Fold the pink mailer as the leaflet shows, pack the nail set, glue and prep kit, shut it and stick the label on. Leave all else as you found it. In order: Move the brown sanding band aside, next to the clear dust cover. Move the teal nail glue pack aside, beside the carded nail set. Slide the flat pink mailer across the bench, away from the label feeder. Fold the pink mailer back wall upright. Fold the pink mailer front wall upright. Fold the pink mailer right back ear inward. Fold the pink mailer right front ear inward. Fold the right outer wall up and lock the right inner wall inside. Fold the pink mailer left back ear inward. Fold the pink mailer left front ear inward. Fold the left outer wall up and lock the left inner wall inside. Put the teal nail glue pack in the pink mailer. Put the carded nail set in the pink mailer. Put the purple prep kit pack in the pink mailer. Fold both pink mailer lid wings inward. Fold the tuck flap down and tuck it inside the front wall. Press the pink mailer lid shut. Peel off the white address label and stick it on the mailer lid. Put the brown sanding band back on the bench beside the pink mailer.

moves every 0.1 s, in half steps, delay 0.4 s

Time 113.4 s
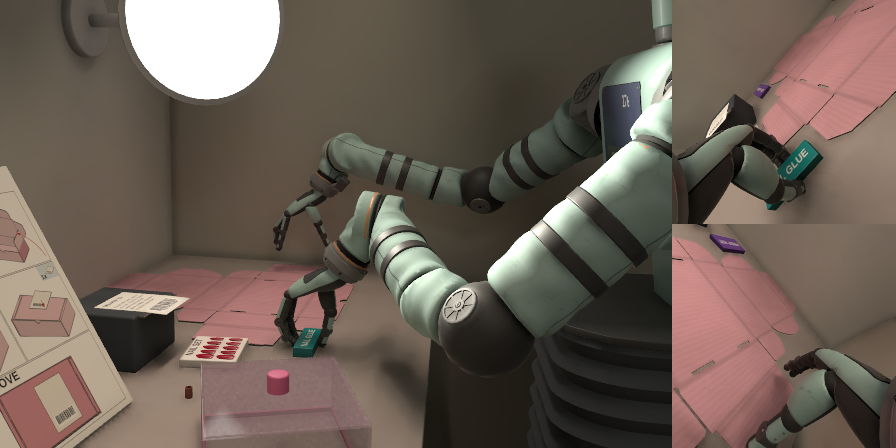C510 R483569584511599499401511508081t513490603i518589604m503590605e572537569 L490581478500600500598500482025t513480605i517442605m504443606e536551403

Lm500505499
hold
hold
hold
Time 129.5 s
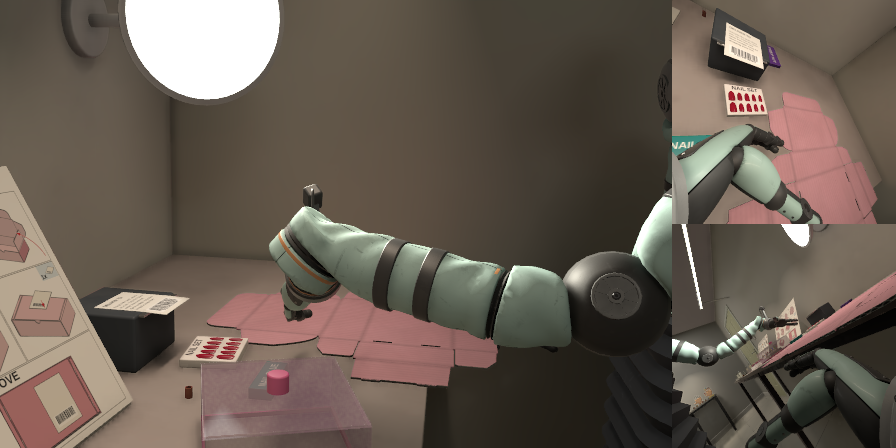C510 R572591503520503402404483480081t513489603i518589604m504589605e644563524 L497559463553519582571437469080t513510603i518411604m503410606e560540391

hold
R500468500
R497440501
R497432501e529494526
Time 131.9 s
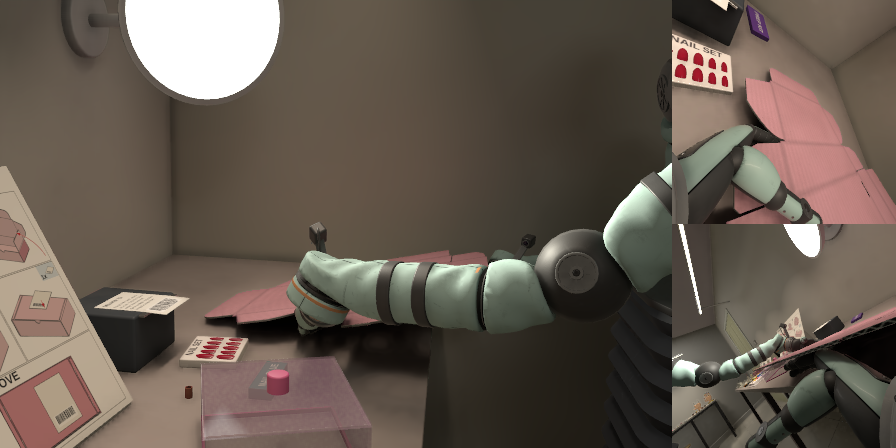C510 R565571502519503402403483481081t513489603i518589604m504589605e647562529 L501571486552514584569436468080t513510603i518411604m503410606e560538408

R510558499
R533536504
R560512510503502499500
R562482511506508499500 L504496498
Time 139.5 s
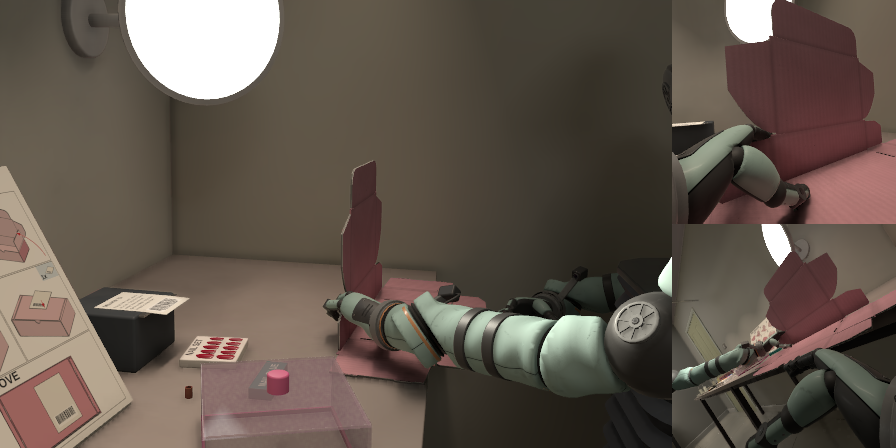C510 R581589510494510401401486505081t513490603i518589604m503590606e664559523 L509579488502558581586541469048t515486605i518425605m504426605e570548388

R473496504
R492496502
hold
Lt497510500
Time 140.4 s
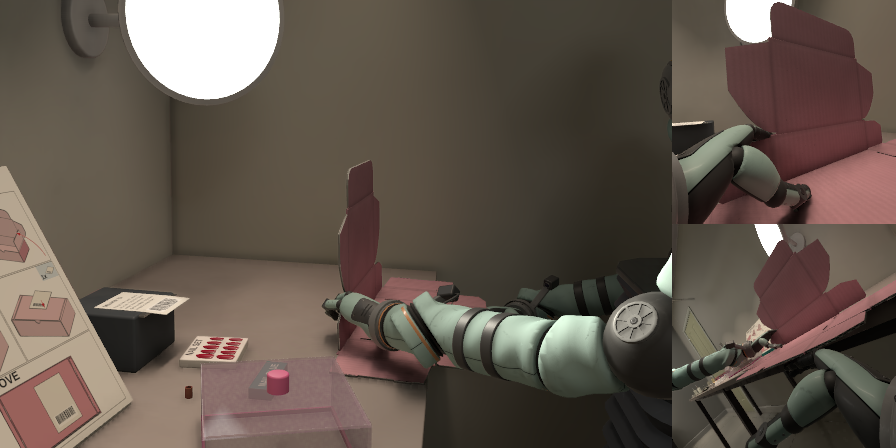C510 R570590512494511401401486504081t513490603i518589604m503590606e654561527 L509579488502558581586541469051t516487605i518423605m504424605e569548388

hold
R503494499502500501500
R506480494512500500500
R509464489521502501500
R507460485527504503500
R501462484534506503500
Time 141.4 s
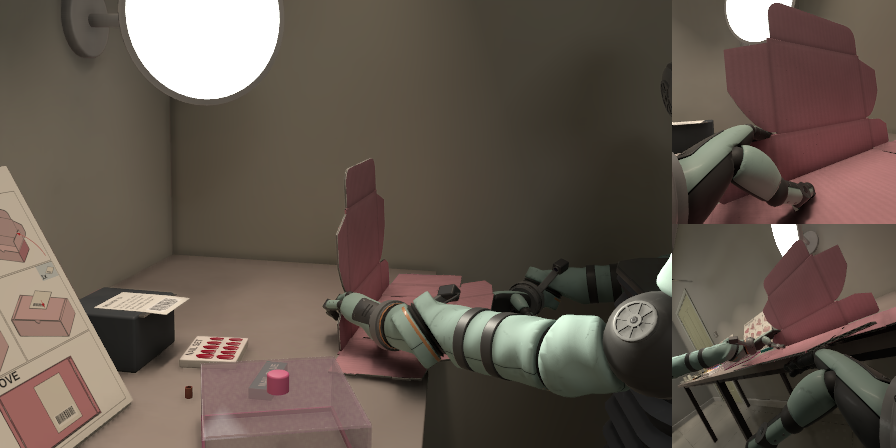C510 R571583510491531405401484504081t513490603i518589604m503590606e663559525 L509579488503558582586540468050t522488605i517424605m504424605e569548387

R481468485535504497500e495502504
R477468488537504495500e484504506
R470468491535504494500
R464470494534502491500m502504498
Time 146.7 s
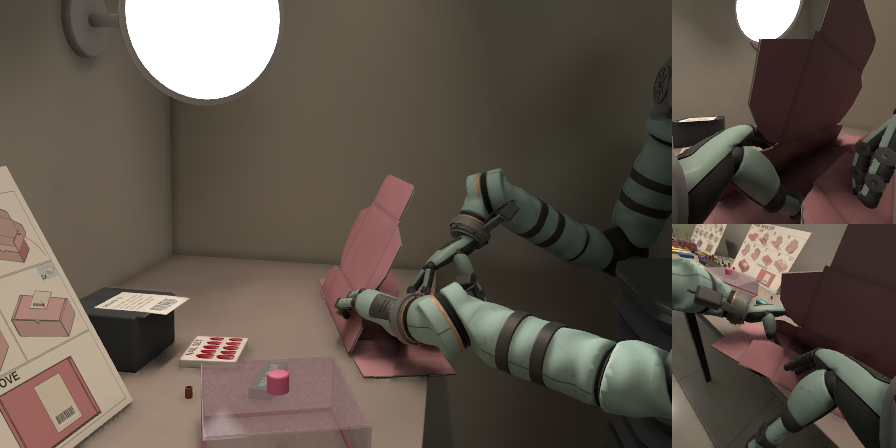C510 R545574492514589457401512491081t513489603i518589604m498597604e627560536 L514577486499558581591535477062t513497604i518421605m503423605e589559395

Rm503501500 Li501506500m500501500
hold
Rm502503499
Rm502505499 L503500499t500498500i500506501m500502500
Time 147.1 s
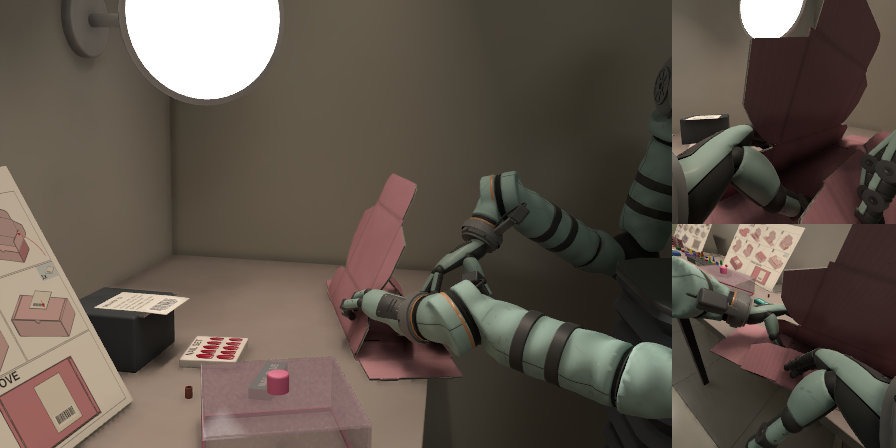C510 R547574489512589455401513498081t513490603i518589604m502589606e629561533 L516577485497559581592534479061t513497604i518423605m503424605e593560396

L495498504499498497500i500507501
Rm501506499 L489498510499494494500m500501500
Rm500506499 L485498512497494493500
Rm500506499 L482498513496494495500t499501500i500503500m500499500
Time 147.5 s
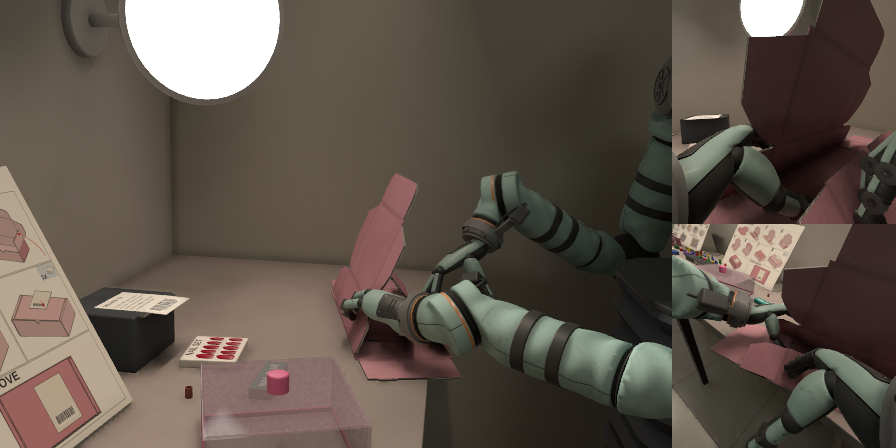C510 R547574489512589456401513498081t513490603i518589604m504586606e629561532 L516577485497559581592534479059t513497604i518424605m503425605e593560396

Rm499506499 L484502511498496499500i499501500
Rm499505499 L487506506501498503500t500502500i499499500m500498500
L493510503502500508500i499497500
L498514499503500514500i500496500
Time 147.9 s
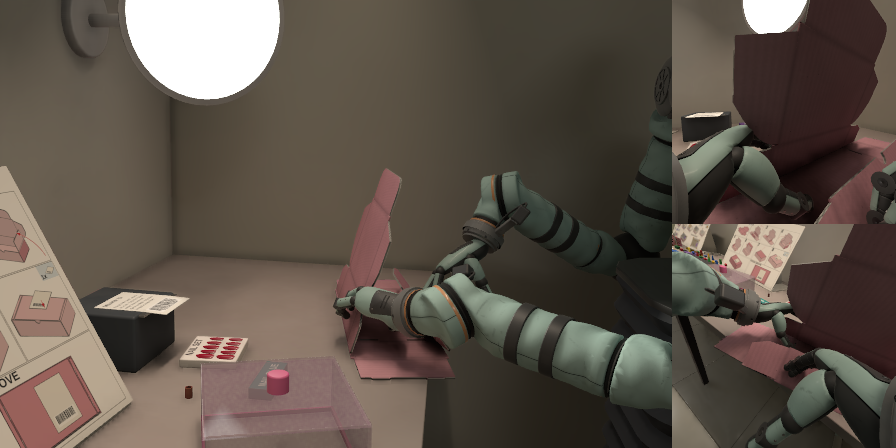C510 R547574489513589456401513498081t513489603i518589604m505589605e629561532 L512576488496560580594530482055t513496604i519429606m503426605e592560402

R503502499m499503499 L501516498503500514500t500501500i500496500
R503502499498500499500 L503518499502500511500i500497500
Rm499502500 L503516499503500507500t496502500i500498500
Rm499501500 L502516501t493503500
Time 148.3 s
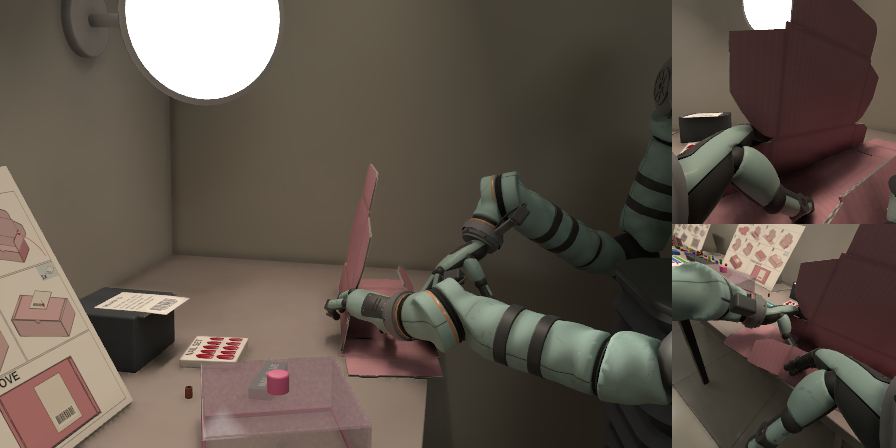C510 R547574489513589456401513498081t513489603i518589604m504591605e629561532 L510578489492558581592536484059t514497604i518426605m503424605e589559401

Rm498500500 Lt491504500
Lt490505500i500501500
Rm499500500e499502490 Lt488506499i500502500
Rm499500500e504510464 Lt487506499
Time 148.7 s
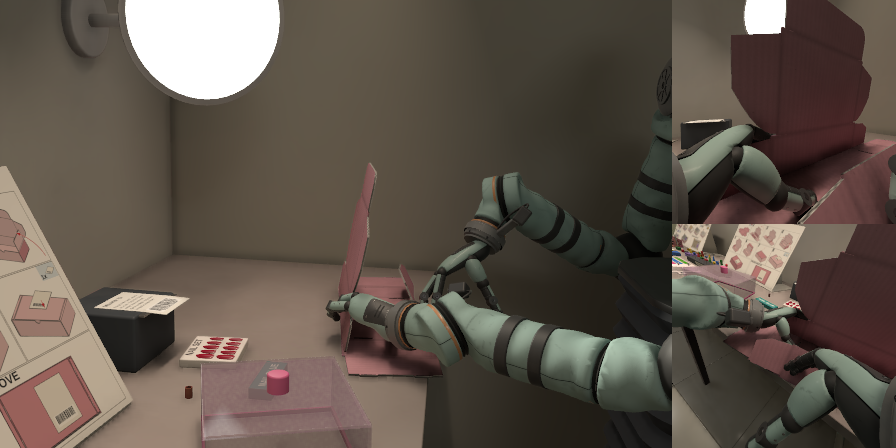C510 R548574489513588455401513498081t513489603i518589604m504592605e629561532 L510579488489556582590541484059t519495604i518422605m503424605e587558399

Rm499500500e505514439 Lt486507498
Rm499500500e506512428 Lt485507498m500499500
Re503508428 Lt483508498i500501500
Lt482508498i500502500
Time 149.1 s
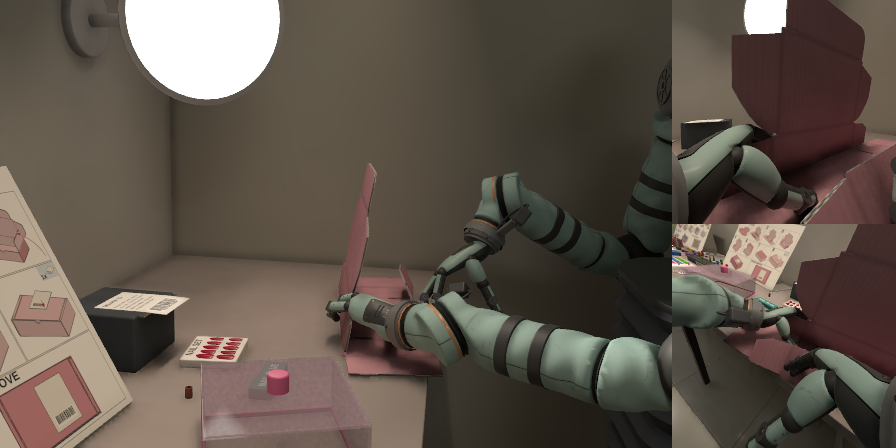C510 R548575489513588455401513498081t513489603i518589604m503591605e630562529 L510579488489556582590541484059t519495605i518423605m503424605e587558399

Re499500483 Lt481508497
Rm500501500 Lt481509497
Lt480509497
Lt479509497
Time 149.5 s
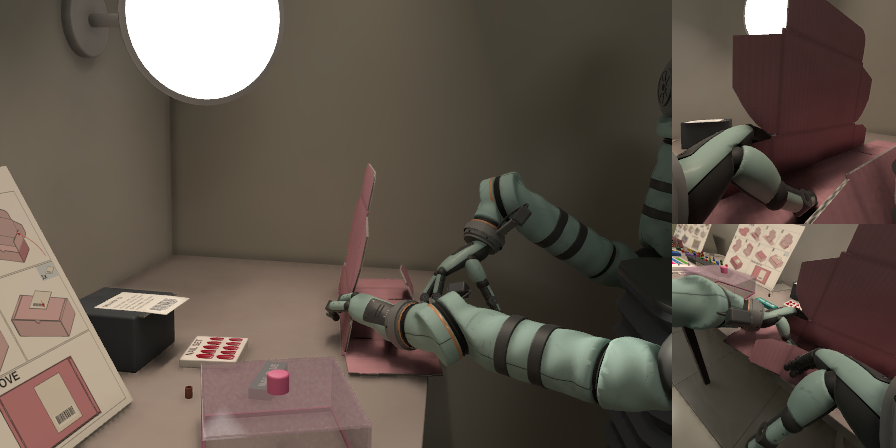C510 R548575489513588455401513498081t513489603i518589604m503589605e631564516 L510579488489556582590540484059t518495605i518424605m503423605e588558399

R497498501500498500500m501501499 Lt478511496i499498501m500499501
R497492512496490507500e501498543 L499516502t477515495i499495501m500496501
R497484524489480514500e504492586 Lt476516494m500496500
R502482530484474518500m500503499e511486590 L499516502t475516493i500497500m500496500
R508484531481474519500e519486567 Lt481514495i500498500m500499500
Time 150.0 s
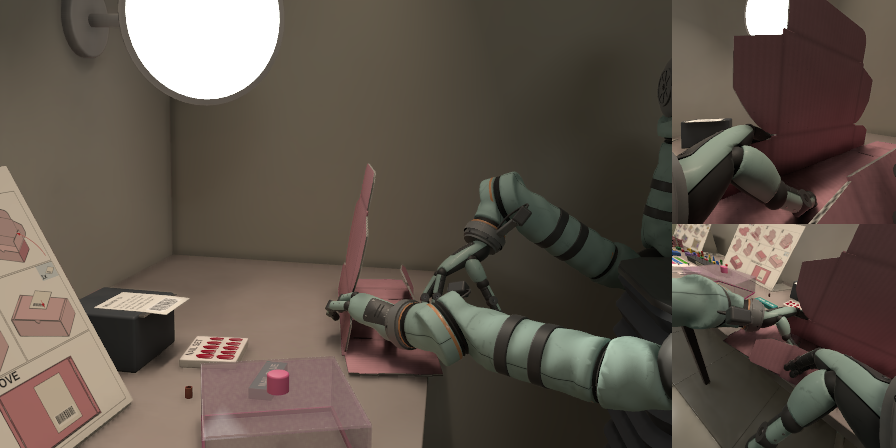C510 R548575489513588455401513498081t513489603i518589604m503589606e631564515 L510578488489556582590540485059t517495605i518424605m503423605e587558399

R520488536475484517500m500503500e541492536 L502516501t492502499i500502500m500502500
R529492540471494515500 L502516501t495495500i500507501m500504500
R524484541490500508500 Lt495492500i500509501m500505499
R513472544513502501500m499500500
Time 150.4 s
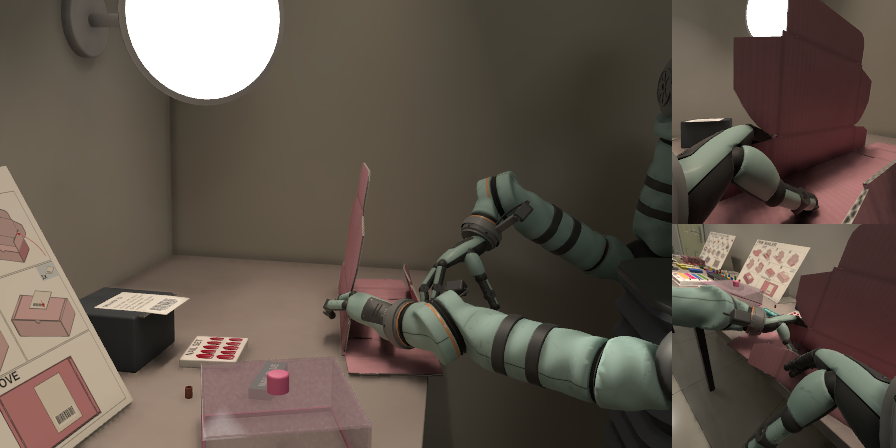C510 R548572493511586449402501482081t513489603i518589604m504589605e634562532 L509578489490555583591540485067t517498606i517418606m503418606e587558399

R500466545527502498500m500499500 Lt494494500m500503500
R489464547534502495500m500498500 Lt495500499i500502500m500501500
R478470560531502496500e459474552 Lt495503499i500500499m500499500
R468482572527502498500e462474545 Lt495506499i500498499
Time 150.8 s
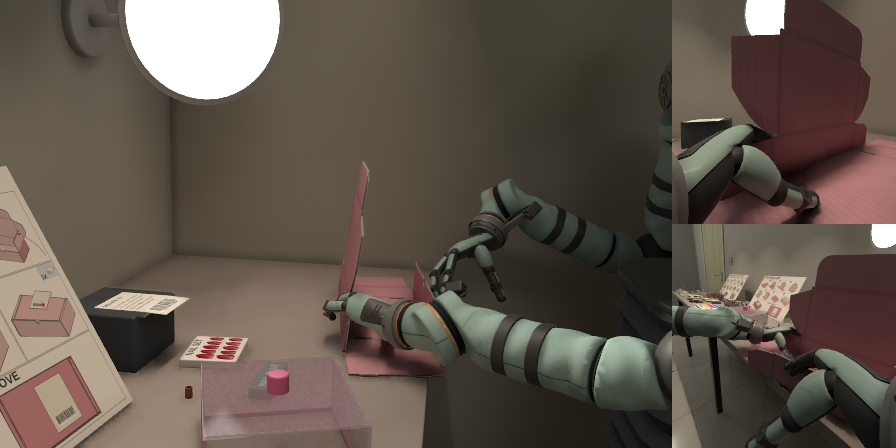C510 R553568502506581441403490478081t513489603i518589604m504591605e641560538 L509579488489556582590540484058t519493606i518423606m503423605e587558399

R463488581526502500500e463472543 Lt495507500m500498500
R460490586526502500500e464472538 Lt495508500i500498500
R460494586527502498500e464472534
R458494585527504498500e465472530 Lt495508499i500499500m500499500
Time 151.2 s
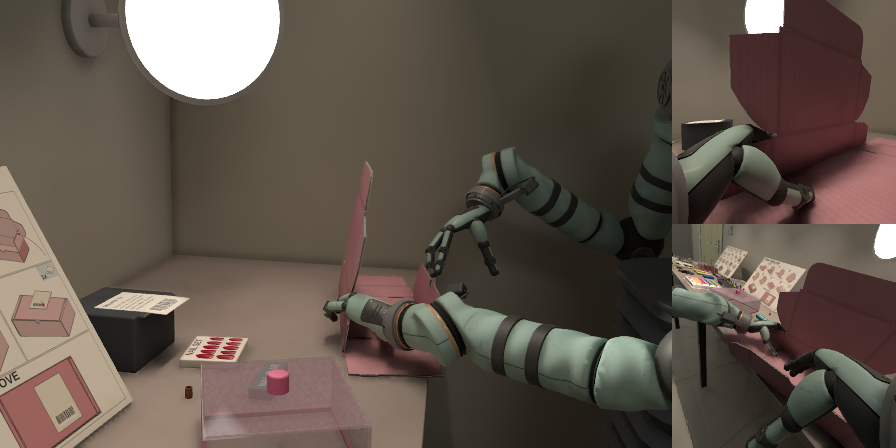C510 R550562515506592461402497478081t513489603i518589604m504590605e633554550 L509579488488556582590541484054t518491605i518424606m503424605e587558399

R454496582524504499500e462476523 Li500499500
R452500579522502500500e459478516 Lt494509499
R444504573520504498500e451478509
R438510567517504496500e445478501
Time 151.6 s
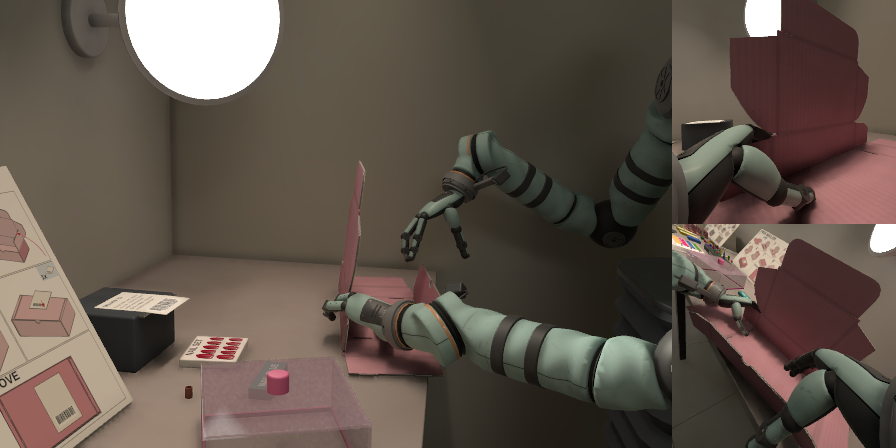C510 R541561535507598480402503479081t513489603i518589604m504590605e625547558 L508579488488557582590541484057t518491606i518421605m503422605e587558399

R434520555514504497500
R430528543513504499500
R436538526
R444548509
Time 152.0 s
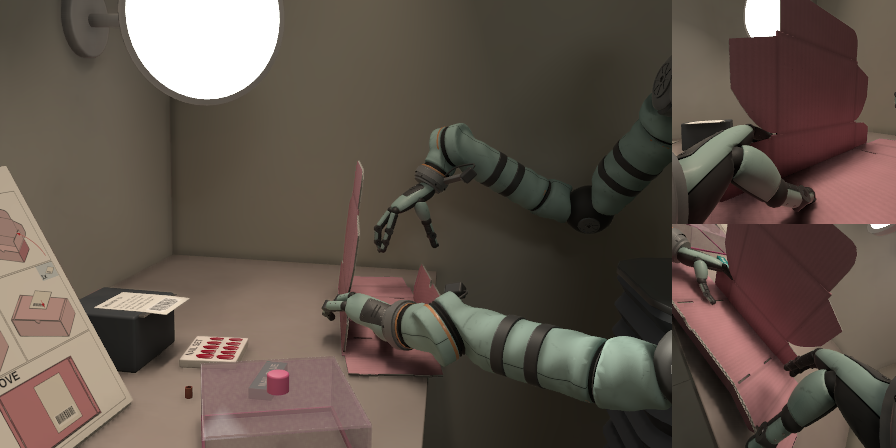C510 R530562553509600495402508483081t513489603i518589604m504590605e614542560 L508579488488557582590541484059t518492605i518419605m503422605e587558399

R461552501
R478548498
R490538496
R499530497
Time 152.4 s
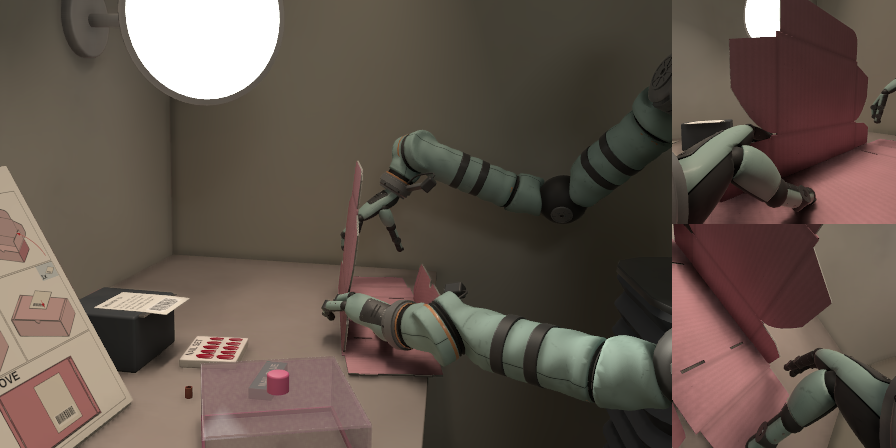C510 R515569562511599501402511485081t513489603i518589604m504590605e602539557 L508579488488557582590541484059t518492605i518419605m503422605e587558399

R501518498
hold
hold
R519500500 L505510508501508498500
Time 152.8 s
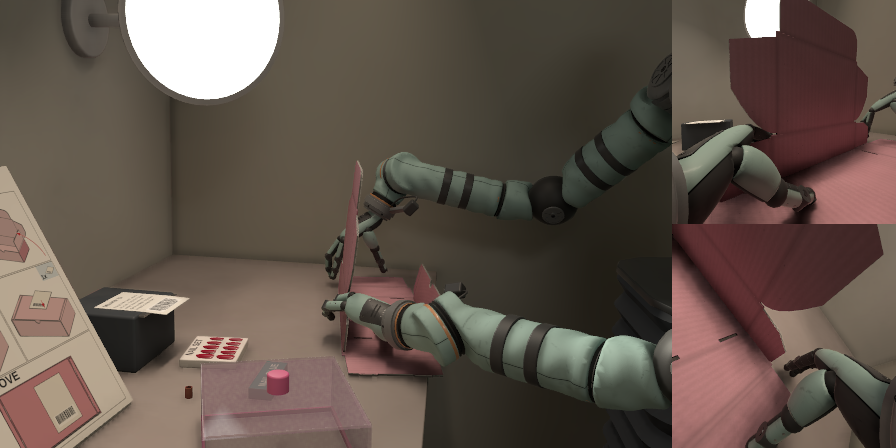C510 R511579562510599501402510485081t513489603i518589604m504590605e600540554 L508579488488557582590541484059t518492605i518419605m503422605e587558399

R538500503501502498500 L504510509501516498500
R544500505501504498500m500500501 L505510510503518499500
R546500506498504499500 L505510508501518498500
R546500503498504499500 L506510509501518498500
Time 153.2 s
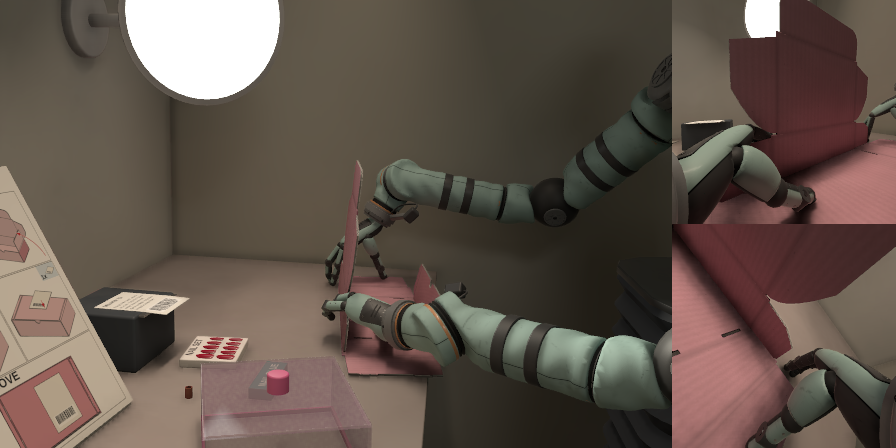C510 R512580562510600502402510485081t513489603i518589604m503589605e602541554 L508579488489556582590541484059t518492605i518419605m503422605e585557398

R544502502 L506510506501516498500
R544502502501502498500m500498500 L504512505501516498500
R545500500499504497500m500497500e542514501 L504512505501518498500
R546500499498504499500m500496500 L505512503499518497500
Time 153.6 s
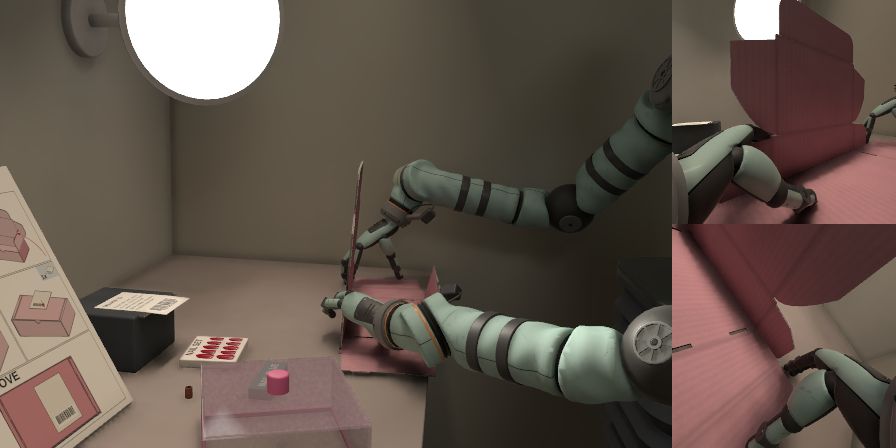C510 R522580563510600502401510488081t513489603i518589604m504591605e612544556 L508579490499556583587542473061t519494605i518419605m503422605e569548390

R542500498m500498500 L505512503499516497500
R524500499499502497500 L505512503501510498500
hold
Rm500501500
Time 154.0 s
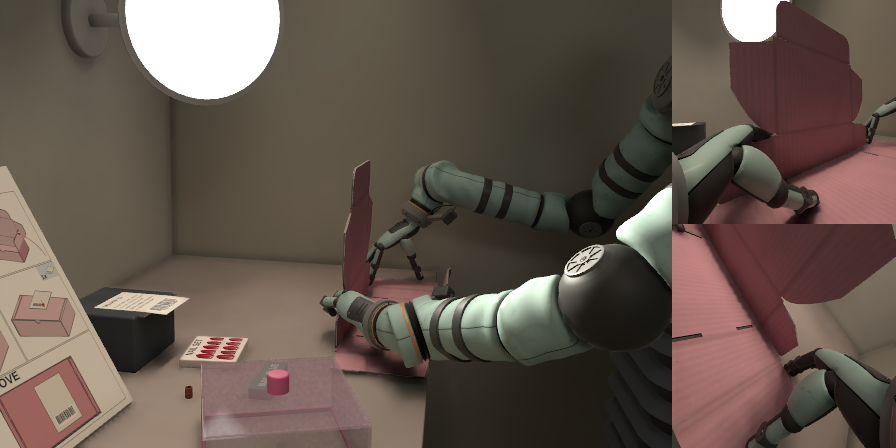C510 R531580562509600501401510491081t513489603i518590604m504590605e622547557 L508579491508556582583542463063t520496605i518419605m503422605e554533389

R500500500i500498501 L506512502501502498500
hold
hold
R489488502498500499500
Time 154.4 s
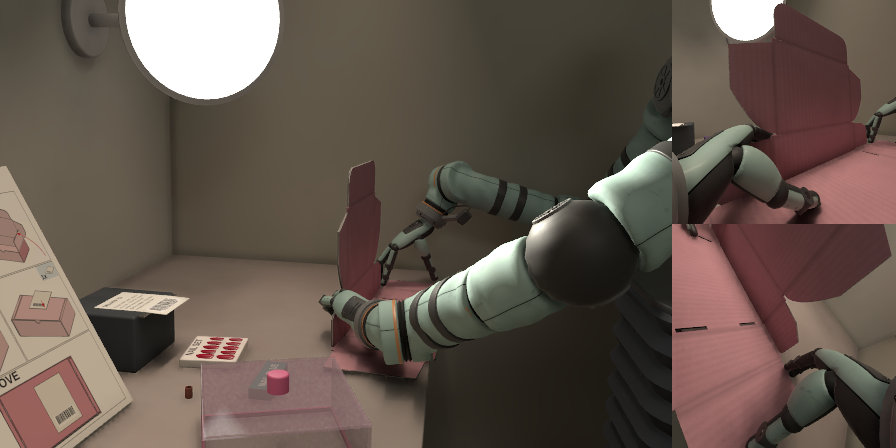C510 R536580562510600501401510492081t513489603i518590604m503589605e625547558 L508579491513557581581541459064t520497605i518419605m503422605e551529390

R476478504497504498500m500501501
R476478501487512494500
R482482495479520492500i500501500
R487484491478526490500m500499500
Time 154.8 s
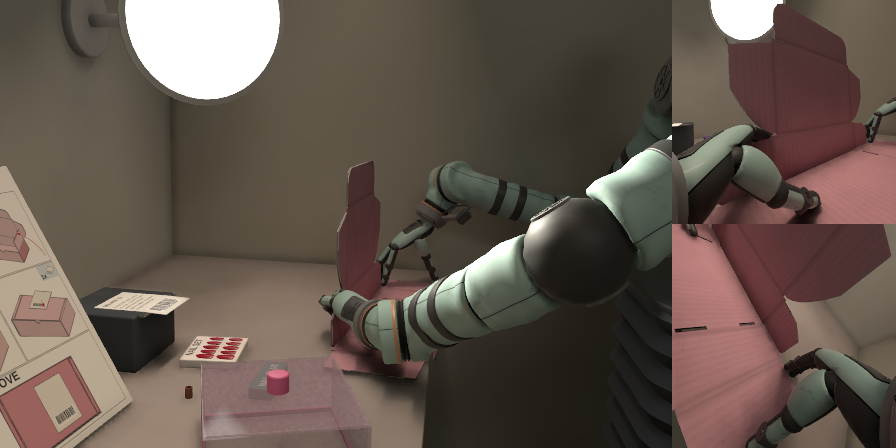C510 R536580562510599501401510492081t513489603i518589604m504589605e624547558 L508579491513557581581541458064t520497605i518419605m503422605e551528390

R488484490476526489500
R490486489476526489500
R489486488476526489500
R489488488476524489500
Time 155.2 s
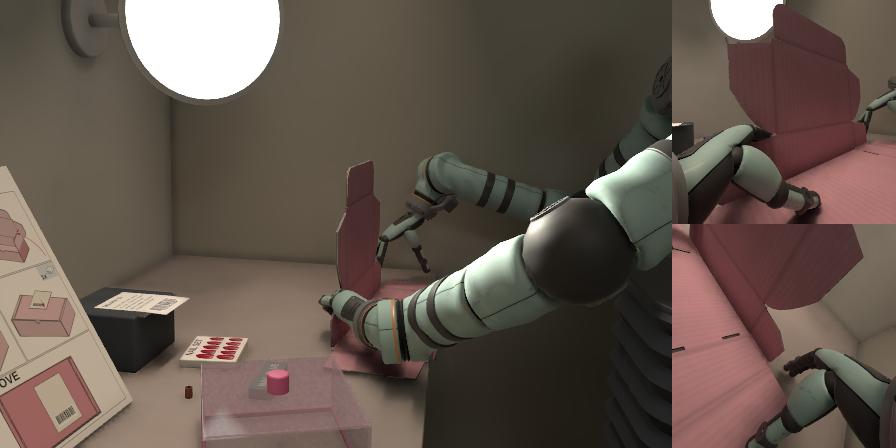C510 R531576562514599491401514499081t513489603i518588605m504590606e619545559 L508579491513557581581541458064t521497605i518419605m503422605e551528390

R490488489475524491500
R491488487475526491500
R490488486476526489500e482500491
R489490481478524490500
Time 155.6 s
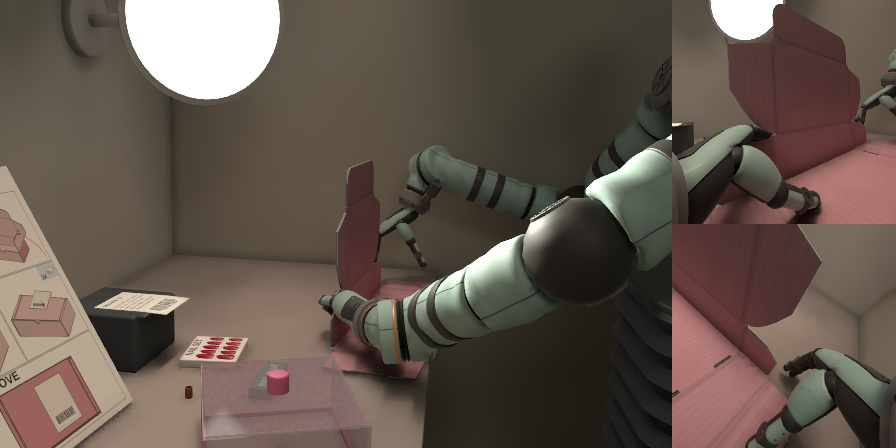C510 R528573558518593467405525518081t513489603i518588605m504589606e613543558 L508579491513557581581541458064t521497605i518419605m503422605e551528390

R487492475478524490500
R488492474476526489500
R492494471478524490500
R506494475481518493500
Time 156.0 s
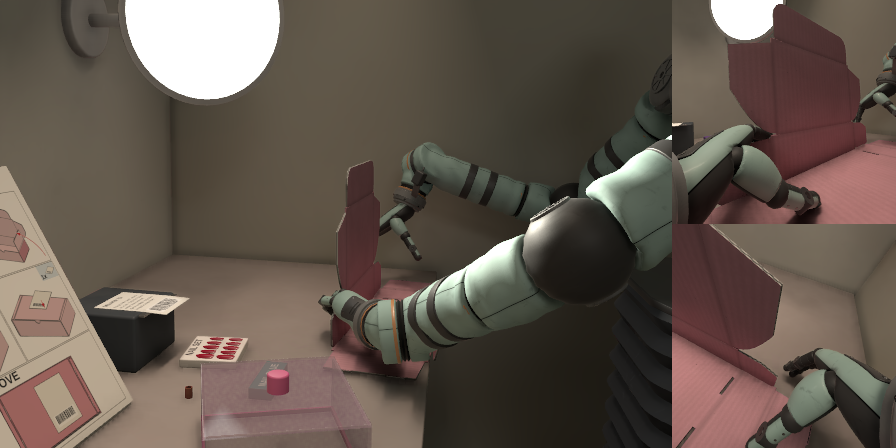C510 R526571555516583446412536530081t513489603i518588605m504589606e610543557 L508579491513557581581541458064t521497605i518419605m503422605e551528390

R521494482486514496500
R534494484
R543496480
R543498470
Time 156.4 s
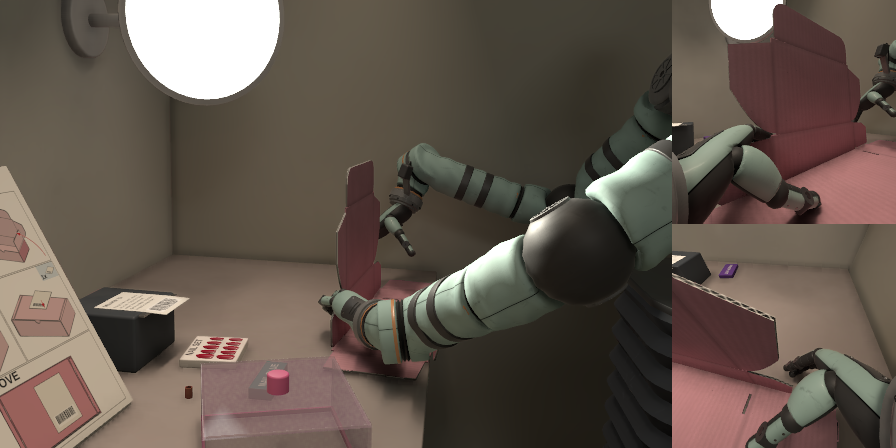C510 R524569549511572432420547537081t513489603i518588605m504589606e609543556 L508579491513557581581541458064t521497605i518419605m503422605e551528390

R537502460m500499500e534520488
R524504451498500499500e519520481
R508504446e506516480
R492504445e490510479
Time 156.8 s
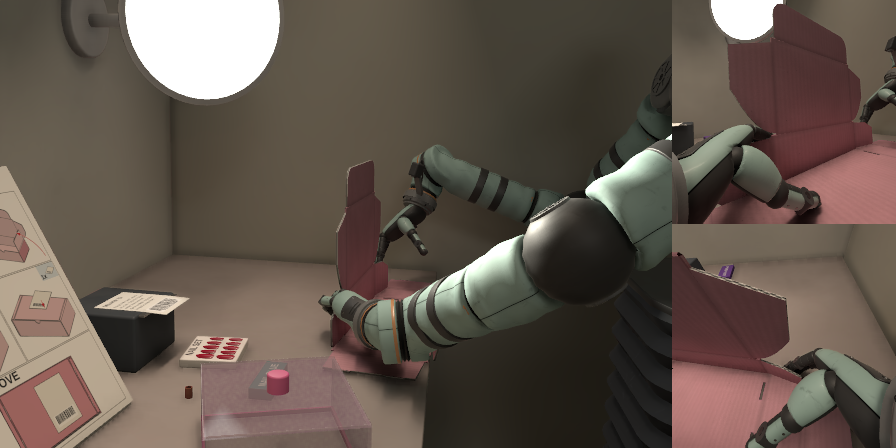C510 R532568544507568427424551540081t513489603i518588605m503591605e619547556 L508579491513557581581541458064t521497605i518419605m503422605e551528390

R477504450e476506478
R463504457e463502476
R457502468e456500479
R471498482
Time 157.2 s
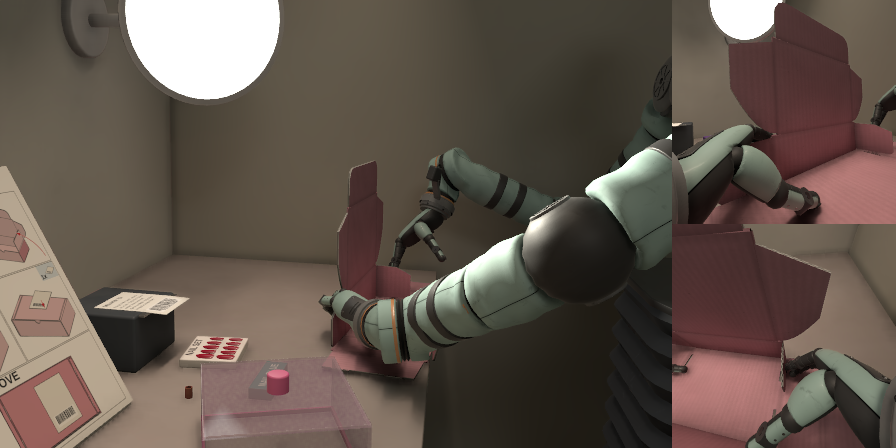C510 R536569533507568427424551540081t513489603i518589604m503590605e621551552 L508579491514557581581541458064t520497605i518419605m503422605e551528390

hold
R500498500
Ri501502499
R505498503
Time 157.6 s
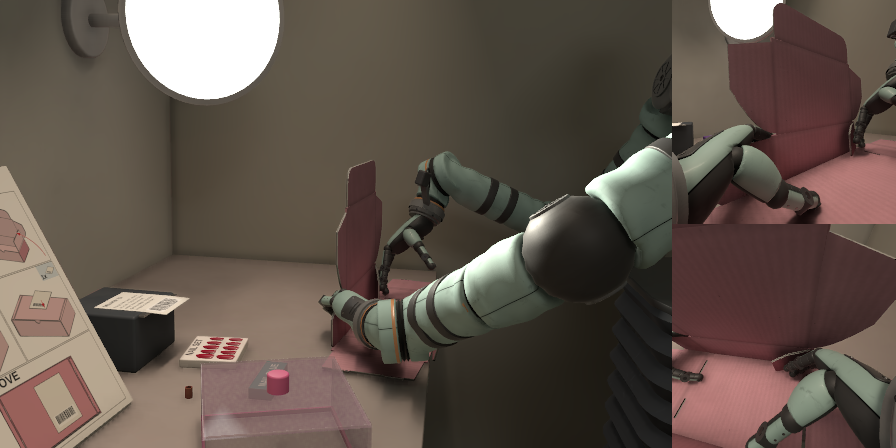C510 R529570525508568427424551539081t513489603i517588605m503590605e614551548 L508579491514557581581541458064t520497605i518419605m503422605e551528390

R525494516502498501500i501503499
R547490530503496502500
R545484526506488509500i500505498
R532480516512480515500i500502499
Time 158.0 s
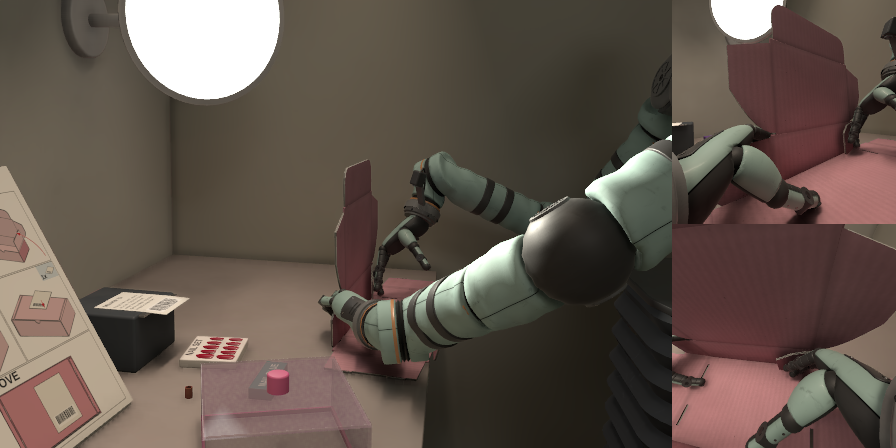C510 R528570525508568427424551540081t513489603i518586605m503590605e614551548 L508579491513557581581541458064t521497605i518419605m503422605e551528390

R524476511515476517500i499500500
R523476508515474517500
R533478504515474517500i500501500e528502504
R543478499514476519500
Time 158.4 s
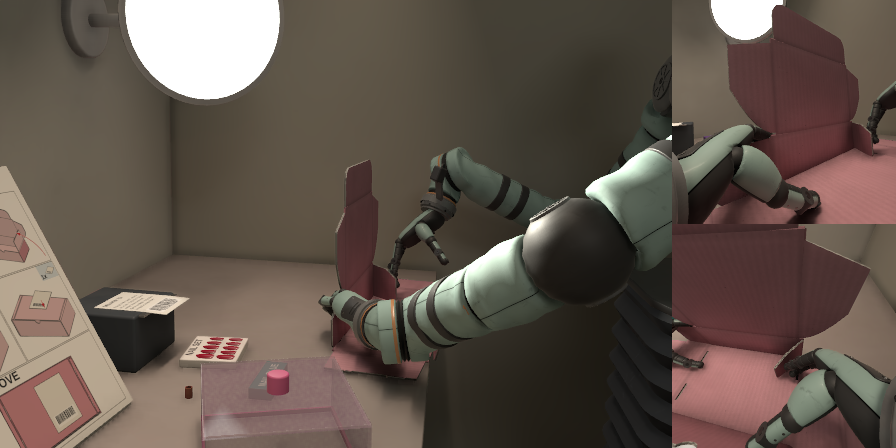C510 R537567530509573432417544535081t513489603i518589604m503590605e622551552 L508579491513557581581541458064t521497605i518419605m503422605e551528390

R557480496513476518500
R570484495513476518500
R577490495511480516500e577506490
R581496495507486512500e580506482
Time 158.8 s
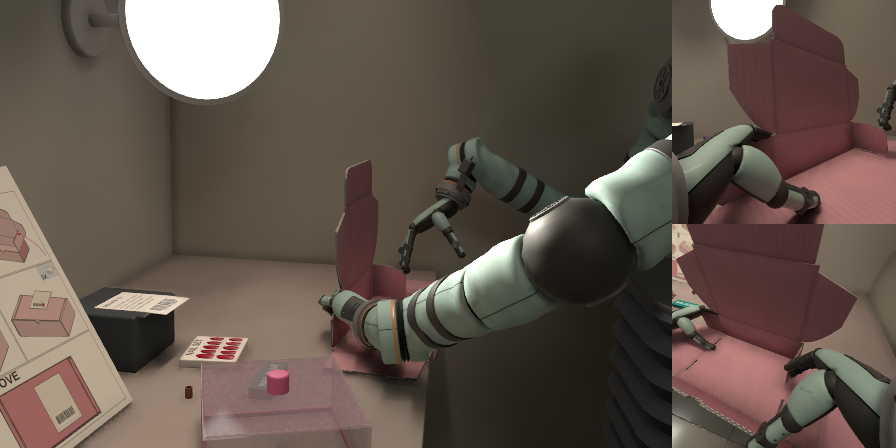C510 R545562531510582443407527523081t513489603i518589604m503590605e630551554 L508579491513557581581541458064t521497605i518419605m503422605e551528390

R581506500504492505500e584502480
R577520506e584498473
R560538524e572500465
R537554538e545504467
